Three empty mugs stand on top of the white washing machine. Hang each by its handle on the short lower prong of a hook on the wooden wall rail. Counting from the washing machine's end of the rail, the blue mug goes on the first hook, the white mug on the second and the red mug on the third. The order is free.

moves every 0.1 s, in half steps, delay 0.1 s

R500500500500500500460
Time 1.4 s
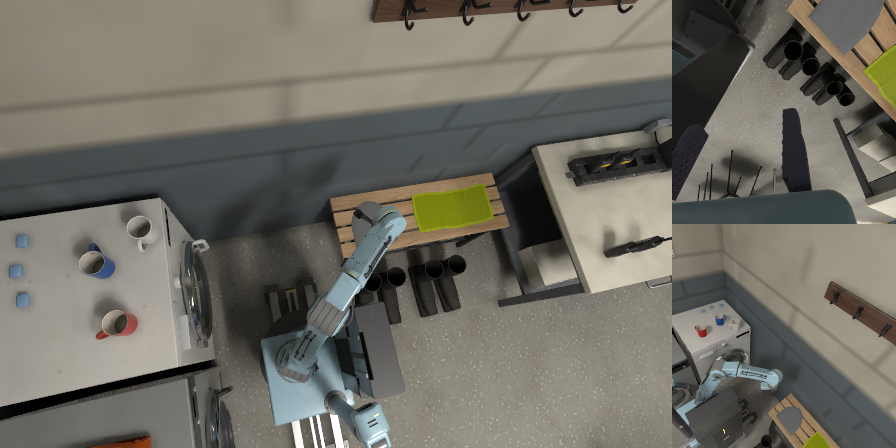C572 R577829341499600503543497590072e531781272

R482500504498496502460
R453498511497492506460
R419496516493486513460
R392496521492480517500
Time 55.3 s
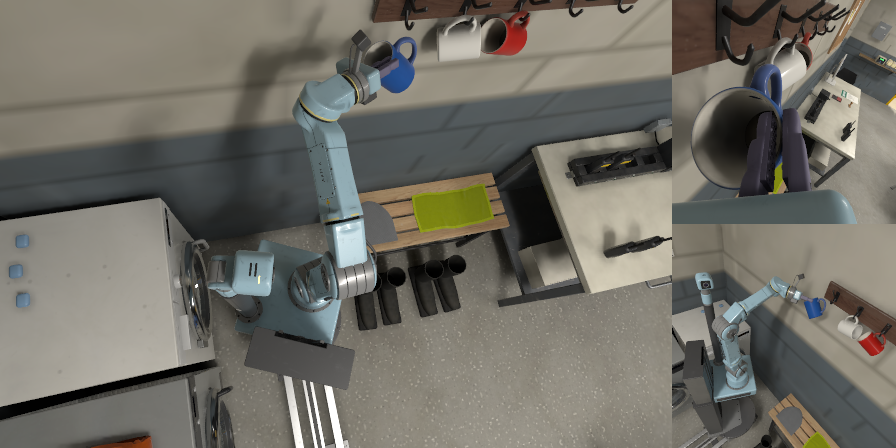C572 R556666392578502562554449434007e532698287

R510488517503486490500
R493498513
hold
hold
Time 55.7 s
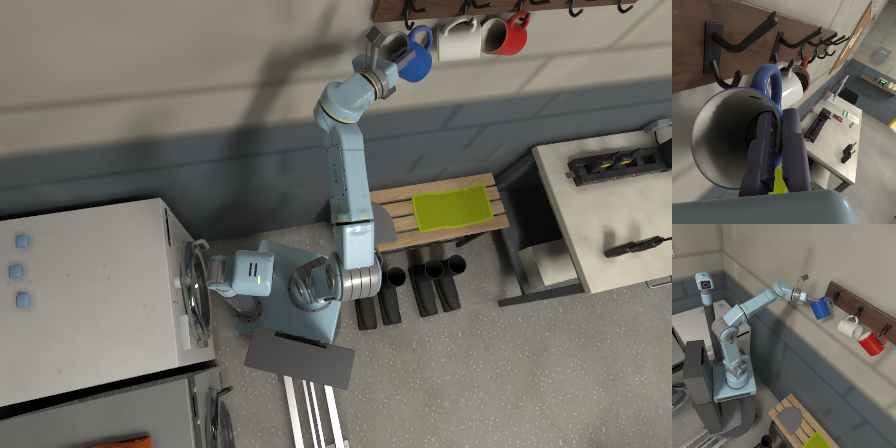C572 R561663395573495568555446437007e534698286

hold
R493502511
R490506521
R489508529
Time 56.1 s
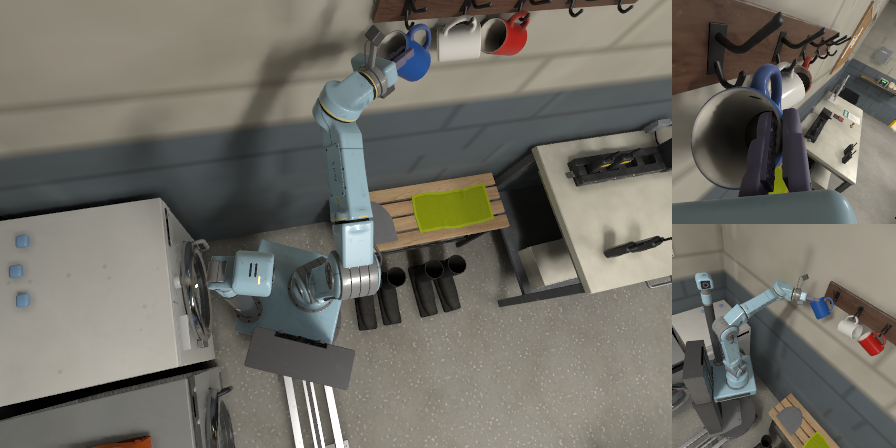C572 R560663396573495568555446437007e534698287

R489506531500500498500
R485508530
R483512530
R488512523
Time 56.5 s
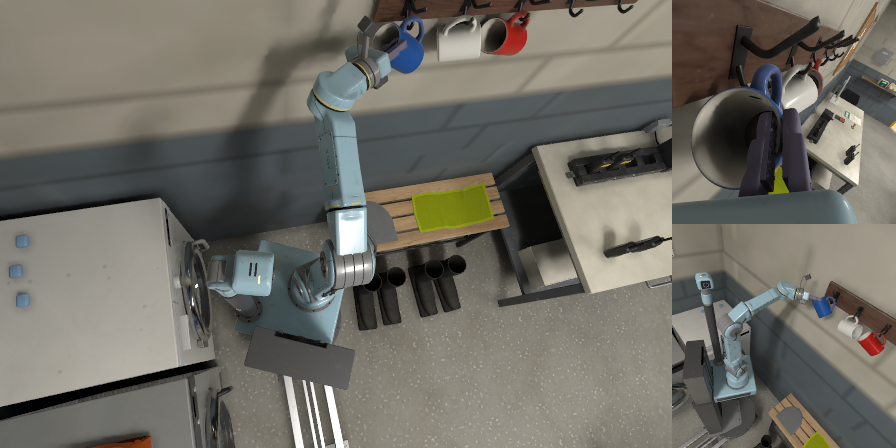C572 R557665403573495568555445437007e531697292

R498514516502502500500
R503518510512504495500
R503524508521506490500
R501526508525508489500
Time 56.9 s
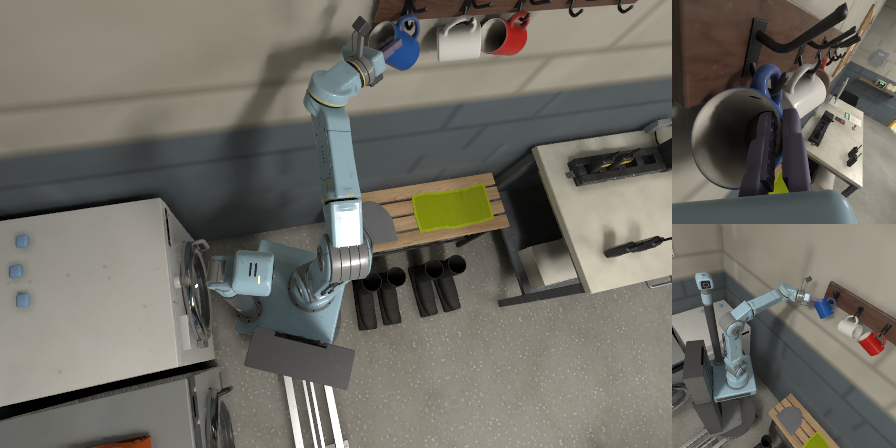C572 R556669406574489566553448433007e530697295

R501526508527508489500
R499526510527508489500
R499522510525506489500
R499512506517504492500
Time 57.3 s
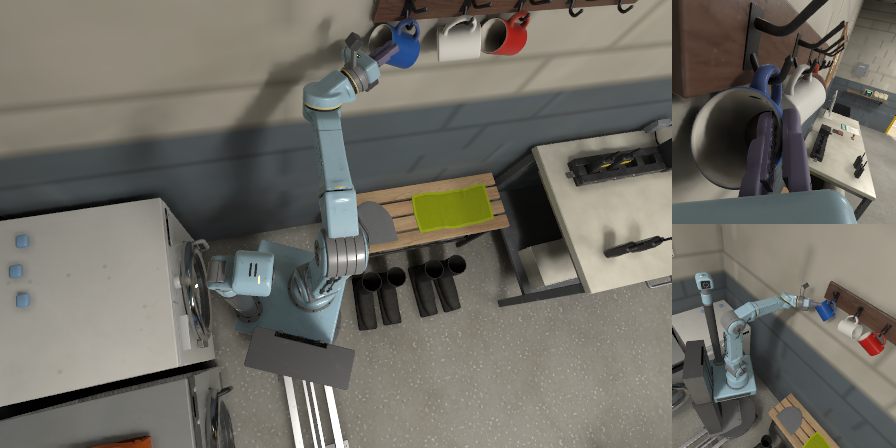C572 R556675408576471558544458421007e528697297

hold
hold
hold
R500502500498500502519
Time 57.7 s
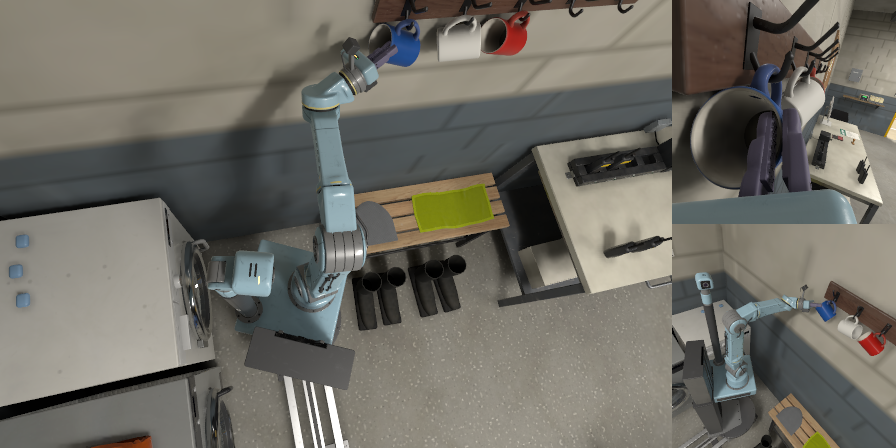C572 R556676408576467555542462418007e527697299

R500500500
R500498496
R495498490
R486500485
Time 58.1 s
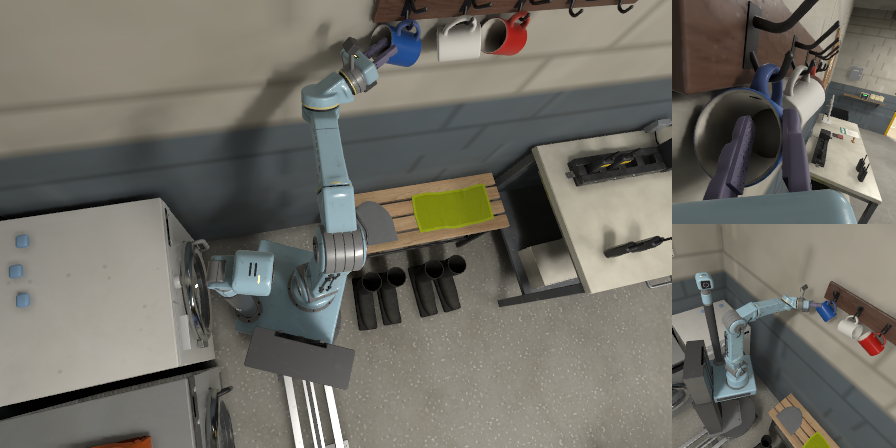C572 R556676408577468555543461418026e527697299

R476502484
R466504481
R459506474
R462506458
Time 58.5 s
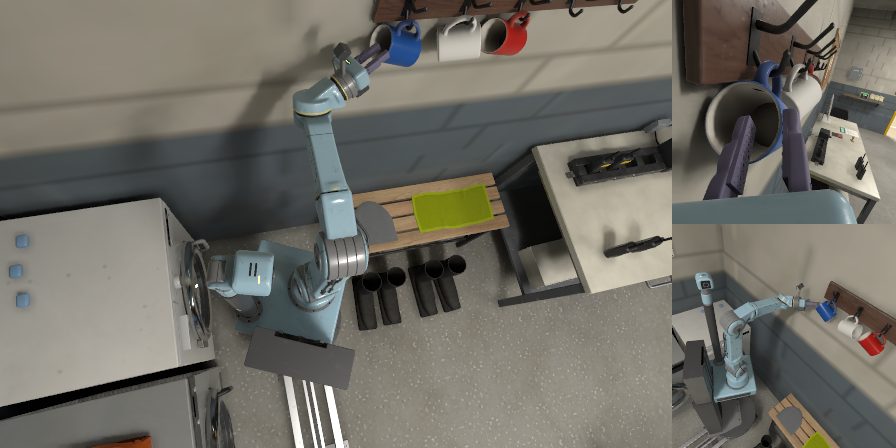C572 R550676404577468556543461418026e528697296

R472506442
R481514428
R486524419e534510434
R490528419e536514436
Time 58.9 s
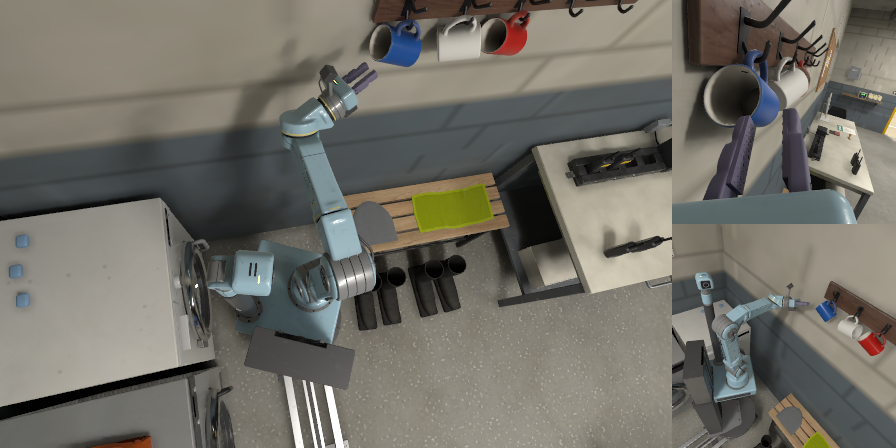C572 R544679391577468556543461418026e531698287

R495526426500500500500
R494520440
R496516458
R498508480
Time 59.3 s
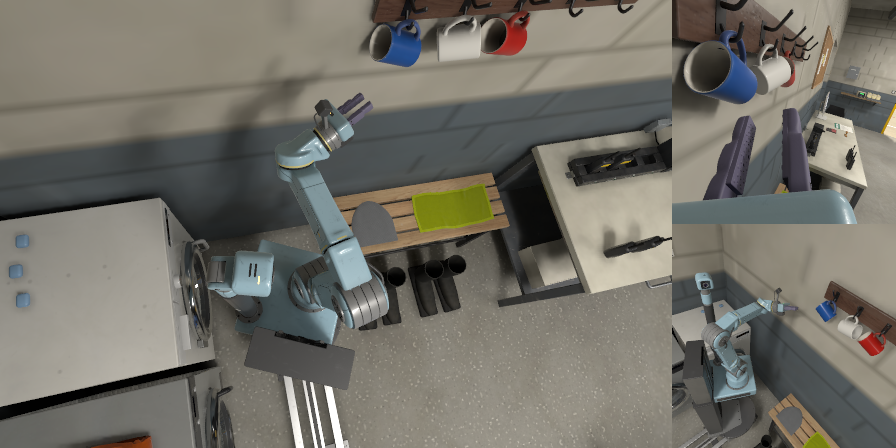C572 R543684376576468556543461419026e538701274

hold
R500500500
hold
hold
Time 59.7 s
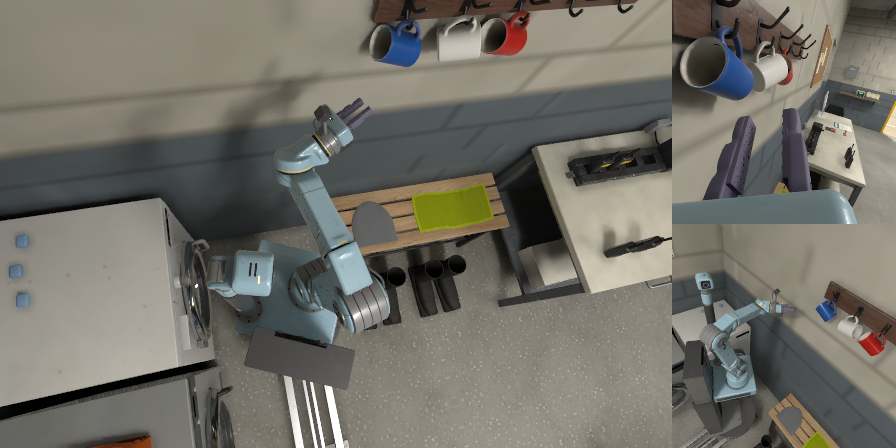C572 R543685374577468556543461419026e538701272

hold
hold
hold
hold
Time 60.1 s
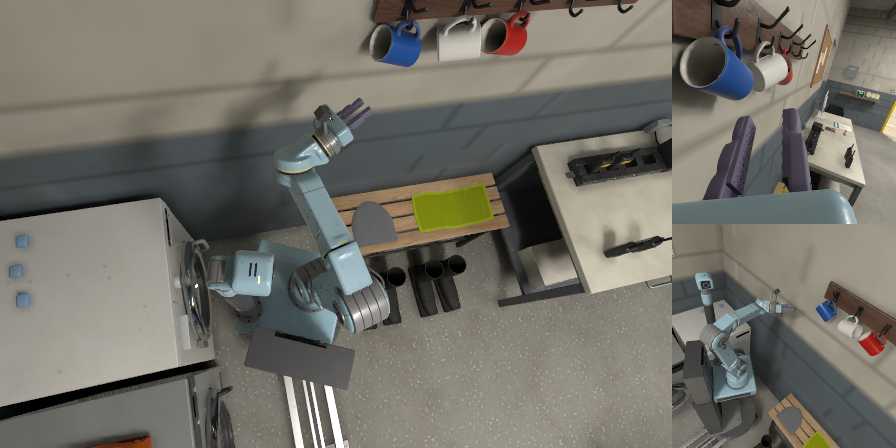C572 R543685374577468556543461419026e538701272

hold
hold
hold
hold
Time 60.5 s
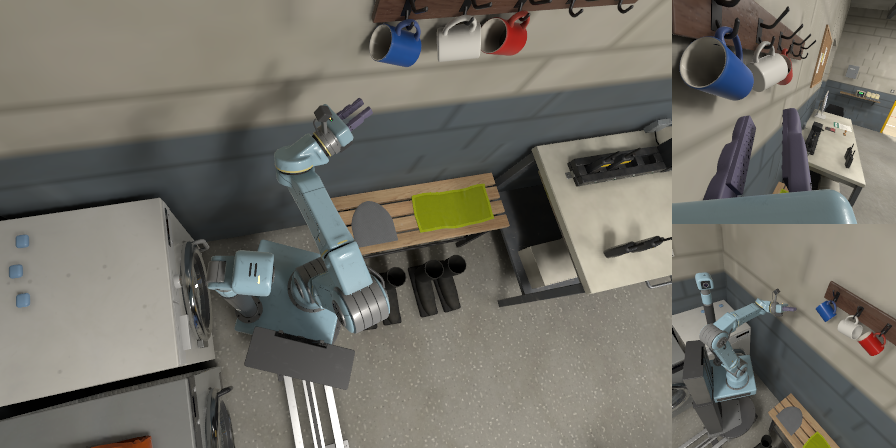C572 R543685374577468556543461419026e538701272

done
